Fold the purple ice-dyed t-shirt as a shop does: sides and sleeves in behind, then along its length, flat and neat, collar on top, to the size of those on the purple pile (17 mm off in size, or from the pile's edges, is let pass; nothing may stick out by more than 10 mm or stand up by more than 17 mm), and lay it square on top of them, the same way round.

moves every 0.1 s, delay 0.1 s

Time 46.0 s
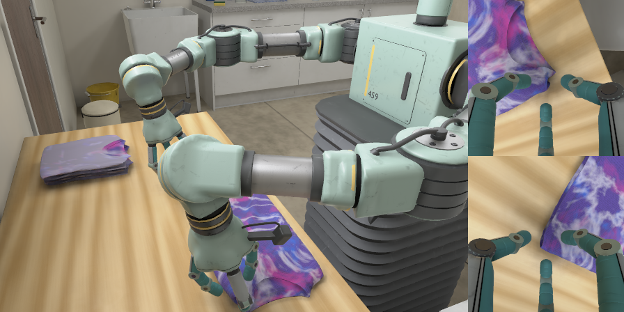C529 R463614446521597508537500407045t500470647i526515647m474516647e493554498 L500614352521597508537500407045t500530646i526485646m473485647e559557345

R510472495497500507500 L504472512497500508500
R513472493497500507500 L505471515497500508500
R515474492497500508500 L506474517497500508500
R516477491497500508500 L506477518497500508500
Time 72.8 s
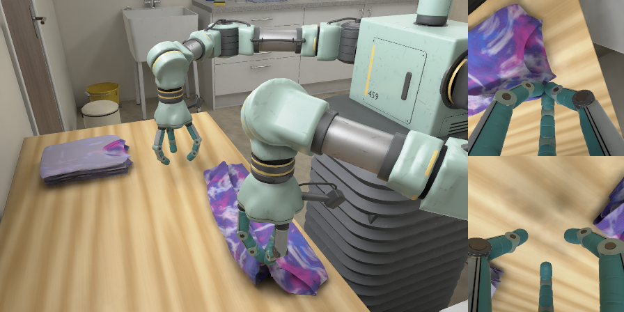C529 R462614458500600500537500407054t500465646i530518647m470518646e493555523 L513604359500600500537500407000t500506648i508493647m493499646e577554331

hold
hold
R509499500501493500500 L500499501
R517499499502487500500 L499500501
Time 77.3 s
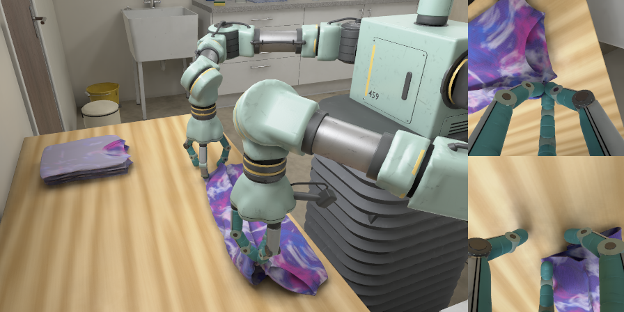C529 R481622457500600507583504445053t500465646i530518647m472518646e493556522 L510604360500600500537500407000t500506648i508493647m493500646e575555333

R488500496m497499501
R487500494m496499501
R486500494
R488500495m495500501
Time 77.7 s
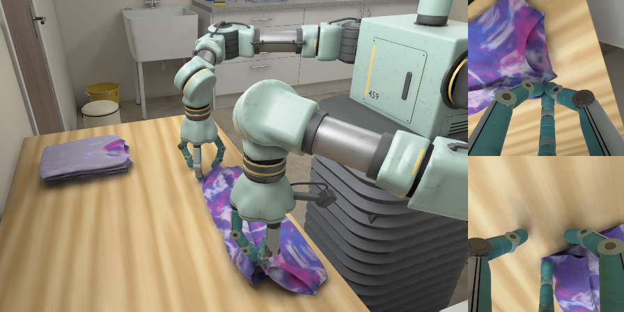C529 R477622456501600507583503445052t500465646i530518647m472517646e492556520 L510605360500600500537500407000t500506648i508493647m493500646e575555333

R493500497
hold
Rm495500502
hold
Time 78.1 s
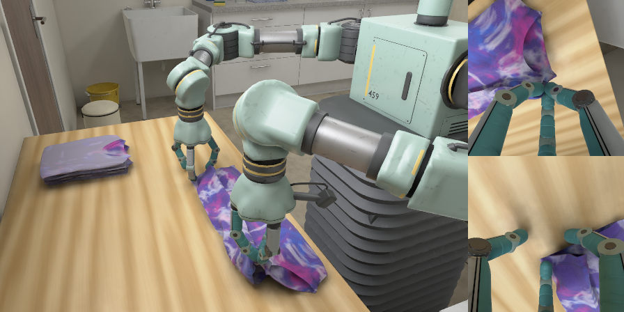C529 R474622454500600507583504445053t500465646i530518647m471516646e492555518 L510605360500600500537500407000t500506648i508493647m493500646e575555333

Rm495501502
hold
hold
R501501501m495502501
hold
hold
Rm495502501
hold
Rm495502501
hold
Rm495502501
hold
hold
hold
hold
hold
hold
Rm496502501
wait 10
R501496501
R500494501m497502502
R497494502
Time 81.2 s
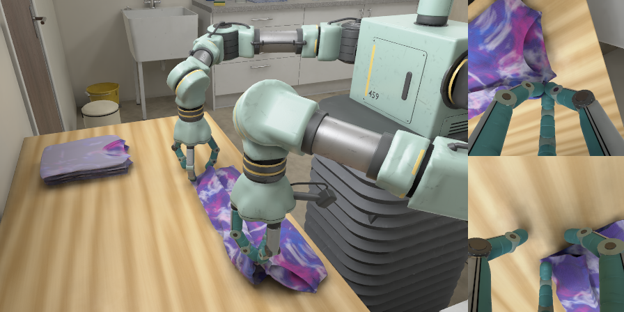C529 R474622454500600507583504445054t500465646i530518647m469517647e492555518 L510605360500600500537500407000t500506648i508493647m493500646e575555333

R495497503m501500500
R496500503m503499499
R499502502m503498499
Rm502499499
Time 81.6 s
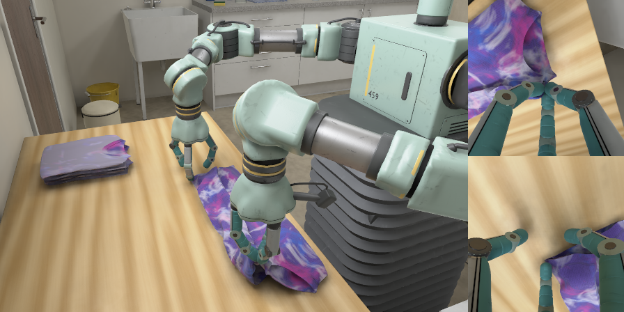C529 R473621455500600507583504445056t500465646i530518647m468519648e492554518 L510605360500600500537500407000t500506648i508493647m493500646e575555333

R501501501
hold
R501499501
hold
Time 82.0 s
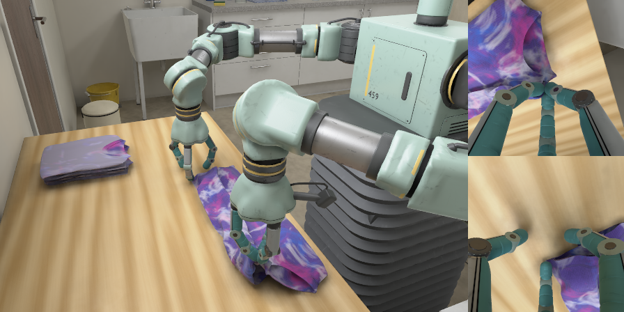C529 R472622455500600507583504445054t500465646i530518647m470518647e492555518 L510605360500600500537500407000t500506648i508493647m493500646e575555333

hold
R501499501
R501500501
hold
R501501501
R501501501
R499501500
R497501499
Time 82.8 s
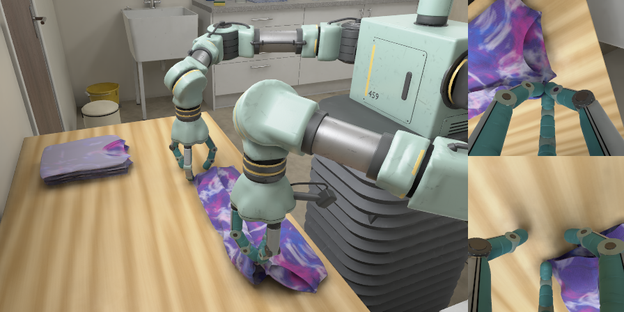C529 R472623455500600507583504445054t500465646i530518647m470518646e492555518 L510605360500600500537500407000t500506648i508493647m493500646e575555333

R494501498m500499500
R492501497
R490500496
R488500495m498499501
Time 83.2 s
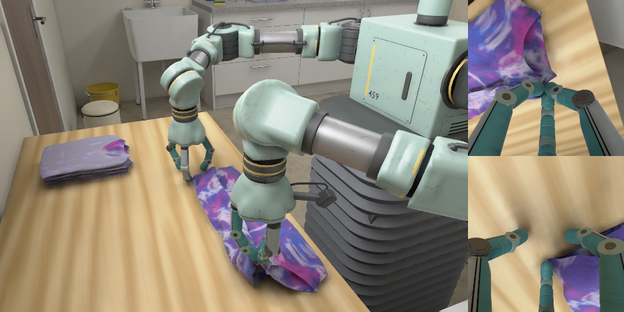C529 R470623454501600507583503445053t500465646i530518647m472517646e492555517 L510605360500600500537500407000t500506648i508493647m493500646e575555333

R488500495m497500501
R492500497m496500502
hold
hold
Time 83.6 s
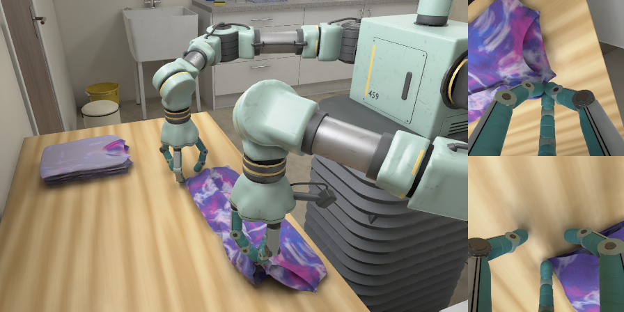C529 R467623452501600507583503445052t500465646i530518647m472517646e492555514 L510605360500600500537500407000t500506648i508493647m493500646e575555333

R500501501m495500501
Rm495500501
hold
Rm495500501
R499501501m494501501
R497501499
R493500498
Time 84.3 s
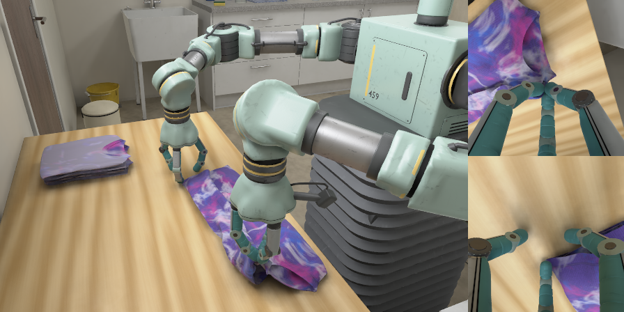C529 R466623452500600507583503445053t500465646i530518647m471517646e492555514 L510605360500600500537500407000t500506648i508493647m493500646e575555333

R490500496m495501502
R487501495
R486501493
R485501494
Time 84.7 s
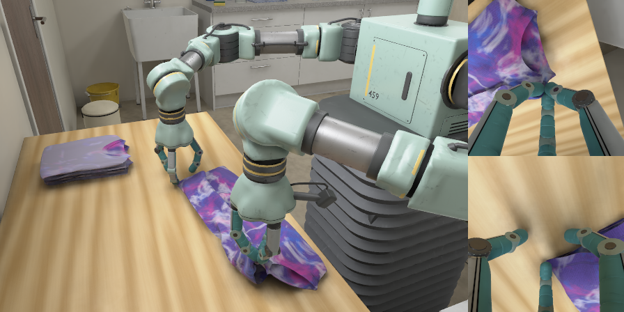C529 R463622451501600507583503445054t500465646i530518647m469518647e492555511 L510605360500600500537500407000t500506648i508493647m493500646e575555333

R486501494m496500501
R488501496
hold
Rm497500501
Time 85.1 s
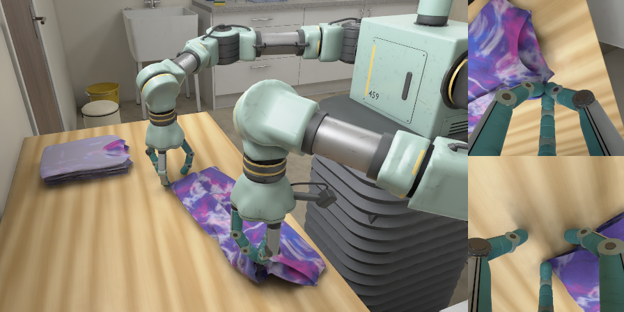C529 R458622448501600507583503445054t500465646i530518647m469518647e492555506 L510605360500600500537500407000t500506648i508493647m493500646e575555333

hold
hold
hold
hold
Rm497499500
hold
hold
hold
Rm498500501
hold
hold
hold
hold
Rm499500501
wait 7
Rm499500500
hold
hold
hold
hold
hold
Rm500499501
hold
hold
hold
hold
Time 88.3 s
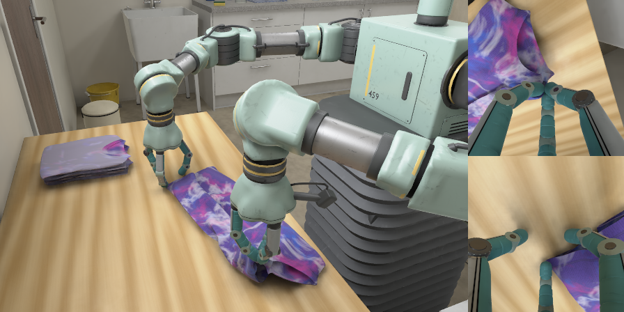C529 R457622448500600507583503445054t500465646i530518647m470517647e492555505 L510605360500600500537500407000t500506648i508493647m493500646e575555333

hold
hold
hold
hold
hold
Rm500500499
hold
hold
Rm500500501
hold
hold
hold
hold
hold
hold
Rm499500501
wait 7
Rm499500500
hold
hold
hold
R501495501500500500500i499499500m501499500
R501490501500499500500t500506499i492495498m508495498
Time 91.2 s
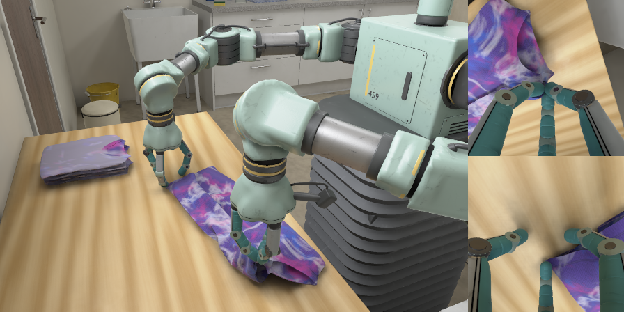C529 R457623448500600507583503445054t500465646i530518647m470517646e492555505 L510605360500600500537500407000t500506648i508493647m493500646e575555333

R501486498500492500500t500502500i497498500m502499500
R501485494500485500500t500506499i492495498m507496498
R502485490499480499500t500513496i484491494m515491494
R502486489499478499500t500499501i502501501m498501501
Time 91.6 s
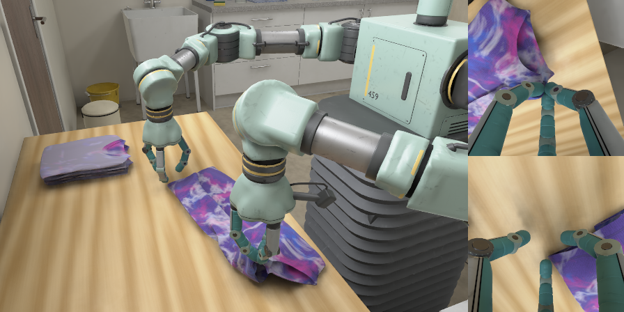C529 R457619447500600507587503452044t500469646i525515646m474515646e492553504 L510605360500600500537500407000t500506648i508493647m493500646e575555333

R502487489498478499500
R502489490498478500500
R502491490498478500500t500497501i505503501
R502493490499478500500
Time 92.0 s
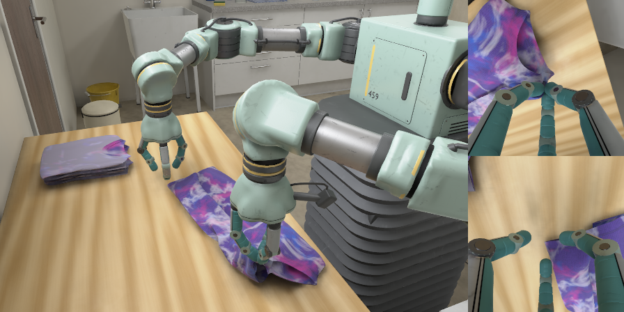C529 R457615443500600505597502476044t500469647i526515647m474515646e493549502 L510605360500600500537500407000t500506648i508493647m493500646e575555333

R502495490499478500500
R502497490499478499500
R502498490498478499500
R502499490498478499500
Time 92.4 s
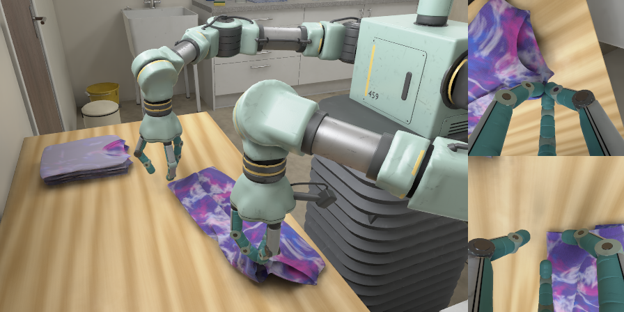C529 R458613439499600504600501503047t500468647i527516647m473515647e493548499 L510605360500600500537500407000t500506648i508493647m493500646e575555333

R502499490498478500500
R502499490499478500500
R502499490499478500500
R502499490499479499500
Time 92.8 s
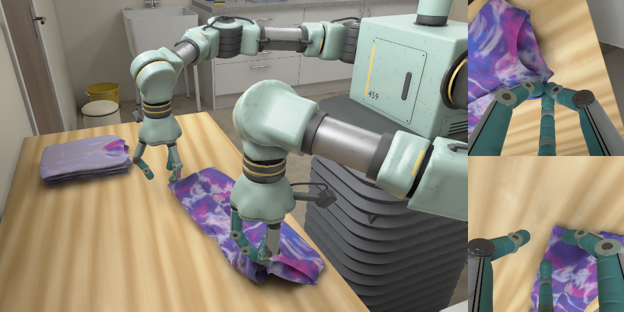C529 R458614435499600501595501530048t500468647i528516647m473515647e494548496 L510605360500600500537500407000t500506648i508493647m493500646e575555333

R501499494499486500500
R501498498499493500500
hold
hold
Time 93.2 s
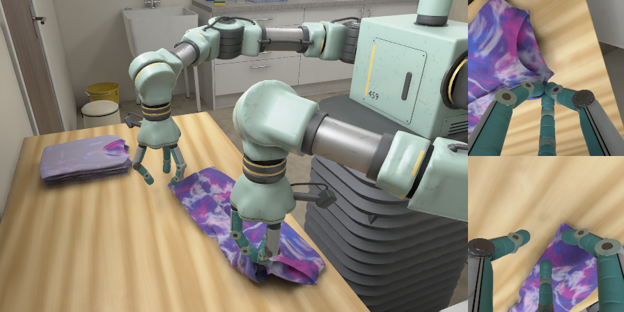C529 R458614432499600500588500548048t500468647i528516647m473515647e494547493 L510605360500600500537500407000t500506648i508493647m493500646e575555333

hold
R501499501
hold
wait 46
R505505501500498500500
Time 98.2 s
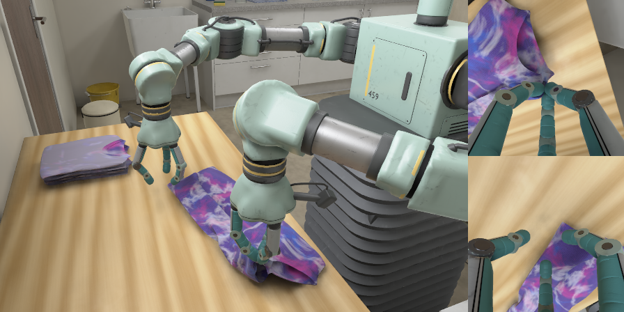C529 R458613432499600500588501548048t500468647i528516647m473515647e494547493 L510605360500600500537500407000t500506648i508493647m493500646e575555333

R508510500500497499500
R509515500500497499500
R507515500
R504514500
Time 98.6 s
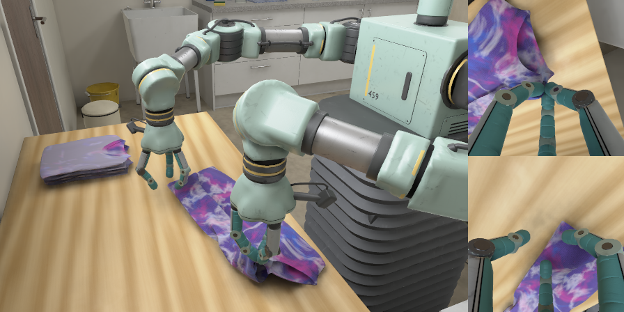C529 R460617432500600500586500550048t500468647i528516647m473515647e494549494 L510605360500600500537500407000t500506648i508493647m493500646e575555333

R503511501
R501506501
R501502501
hold
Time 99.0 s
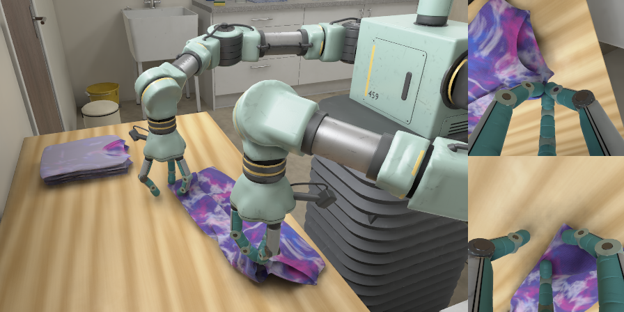C529 R461621432500600500586500550048t500468647i528516647m473515647e494552494 L510605360500600500537500407000t500506648i508493647m493500646e575555333

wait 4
R501500502
R501501502
R501502502
R501502501
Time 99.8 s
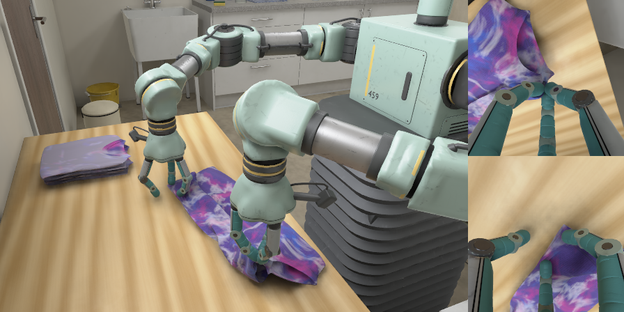C529 R461622432500600500586500550048t500468647i528516647m473515647e494552494 L510605360500600500537500407000t500506648i508493647m493500646e575555333

R501502501
R501503501
R501503501
R501503501
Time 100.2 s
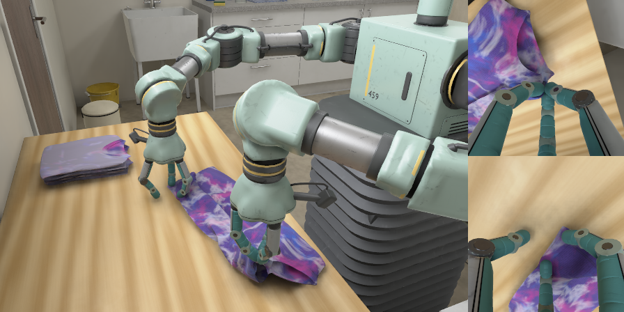C529 R461623432500600500586500550047t500468647i527516646m473516646e494553494 L510605360500600500537500407000t500506648i508493647m493500646e575555333

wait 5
Rm499501501
hold
hold
Ri500499501
hold
hold
hold
hold
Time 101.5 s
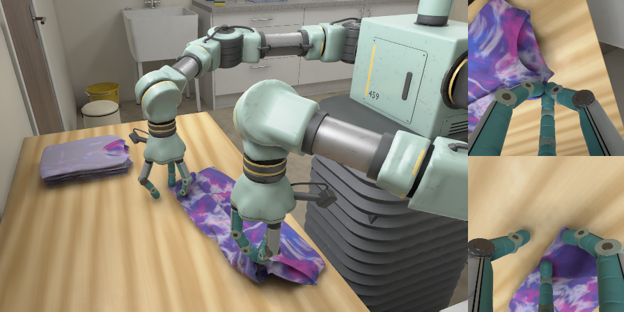C529 R461623432500600500586500550047t500468647i527516647m473516647e494553493 L510605360500600500537500407000t500506648i508493647m493500646e575555333

Rt500504500i497498501m502498501
R502502501t500506500i496497500m504497500
R503502501i495497500
R503502501t500506500i495497500m505497500
R503501501t500506500i495498500m505497500
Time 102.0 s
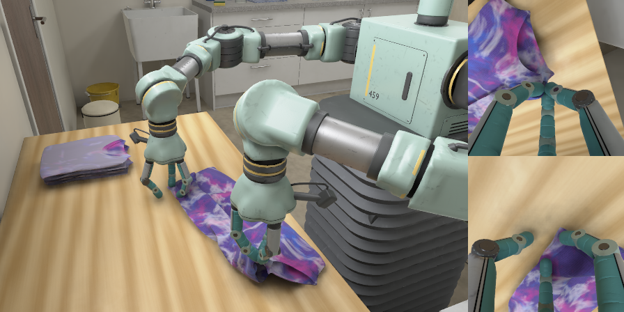C529 R461623431500600500586500550039t500474647i524513647m476514647e494553493 L510605360500600500537500407000t500506648i508493647m493500646e575555333

Rt500506500i496498500
R503501501t500506500i496498500m505498500
Rt500506500i496498500m505498500
R503501502t500506500i496498500m505498500
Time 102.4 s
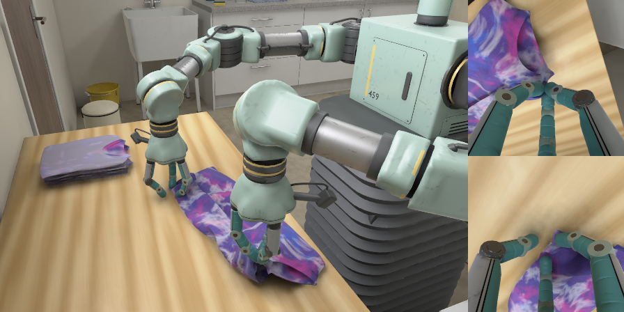C529 R462623431500600500586500551027t500481647i519511646m480511647e494553494 L510605360500600500537500407000t500506648i508493647m493500646e575555333

R503501502t500506500i496498500m505498500
Rt500506500i496498500m505498500
R503501501t500506500i496498500m505498500
Rt500506499i496498500m504498500
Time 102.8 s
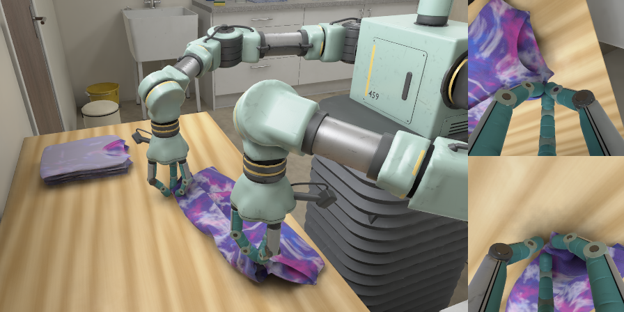C529 R463623431500600500586500551015t500488647i515508646m485509647e494553494 L510605360500600500537500407000t500506648i508493647m493500646e575555333

R503501501t500506499i496498500m504498500
R503501502t500505500i496498500m504498500
R503501502t500505500i496498500m505498500
R503502502t500505500i495498500m505498500
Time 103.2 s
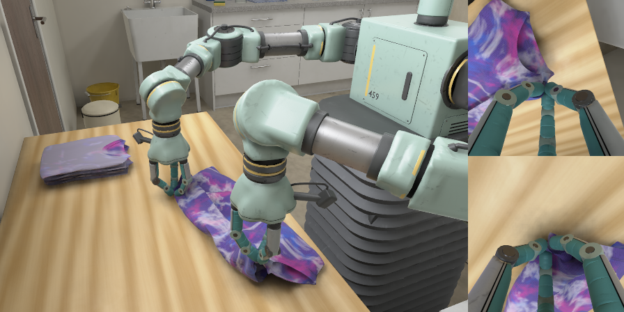C529 R463623431500600500586500551006t500494647i512507647m488506647e494553494 L510605360500600500537500407000t500506648i508493647m493500646e575555333

R503502501t500506499i495498500m505497500
R503502501t500506498i495498498m505498498
Rt500515491i484491490m516491490
Rt500523486i475486482m526486482
R503502502t500526483i471483478m529483478
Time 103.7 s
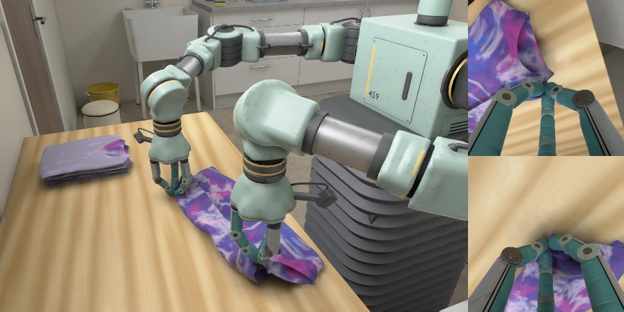C529 R464623431500600500586500550004t500495648i511507647m490506648e493553495 L510605360500600500537500407000t500506648i508493647m493500646e575555333

hold
hold
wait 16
R502496501500499500500 L501498502
R502489501500498500500 L502496503499498499500
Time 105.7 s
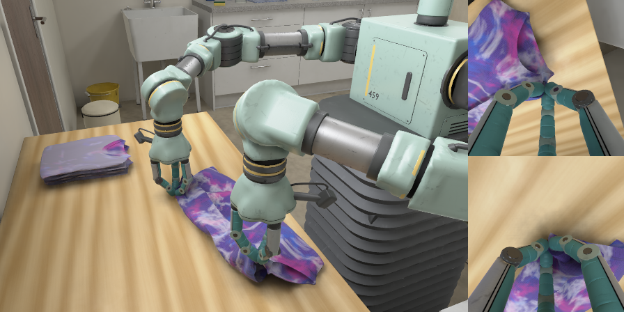C529 R464623431500600500586500551003t500496648i511507647m490506647e493553495 L510605360500600500537500407000t500506648i508493647m493500646e575555333

R502478501 L503494504499497499500
R502468502 L504491504500496500500
R504461503 L506489504500497500500
R507458505 L508487505500497500500
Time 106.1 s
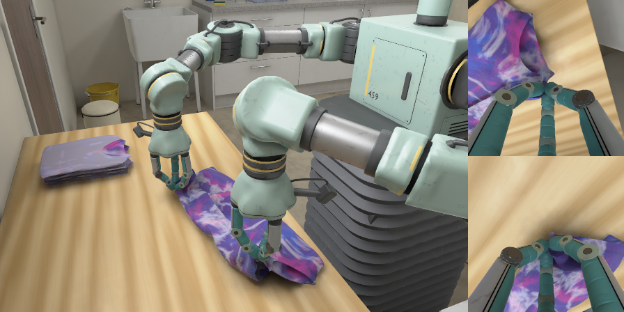C529 R464617431500600500585500552003t500496648i511507647m490506647e494549495 L511603361500600500540499408000t500506648i508493647m493499646e575554333

R510455506 L509486507500497500500
R513454509 L510485508500496500500
R515454510 L512483509500496500500
R516457511 L513482509500497500500
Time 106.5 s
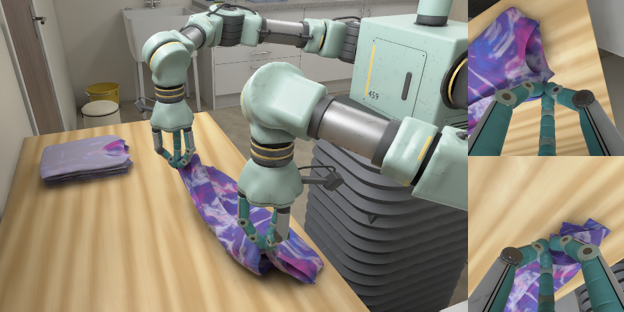C529 R467602433500600500585500552003t500496648i511507647m490506647e494539498 L513599362500600500543500410000t500506648i508493647m493499646e576552332

R512470508 L510487507
R507484505
R503496502501499500500 L502498502
hold
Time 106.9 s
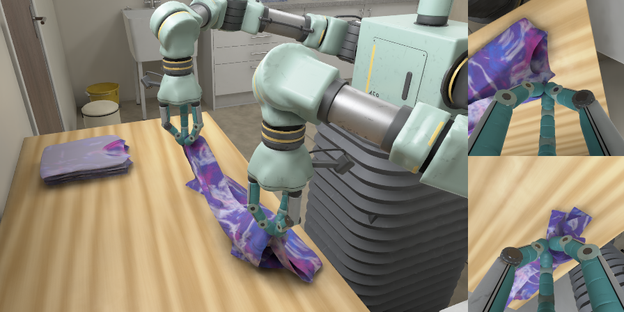C529 R471591435500600500585500552003t500496648i511507647m490506647e495532502 L517595365500600500546500411000t500506648i508493647m493499646e577550331

hold
hold
hold
hold
hold
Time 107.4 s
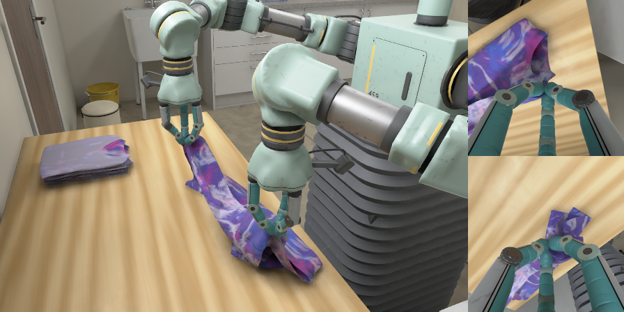C529 R471591435500600501585500553003t500496648i511507647m490506647e495532502 L517595365500600500546500411000t500506648i508493647m493499646e577550331

R507484505 L507493505500498500500
R515469510499501500500 L513487509500496500500
R522459514 L519482513500496501500
R525461516 L521482515500496501500
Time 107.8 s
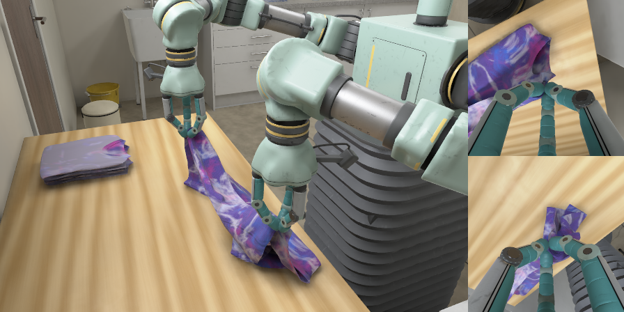C529 R474585437500600500585500552003t500496648i511507647m490506647e496529504 L519593366500600500548500412000t500506648i508493647m493499646e578549331

R525467516 L521483515500497500500
R524471516 L521486515500496499500
R523475516 L521487514500496499500
R523478515 L521489514
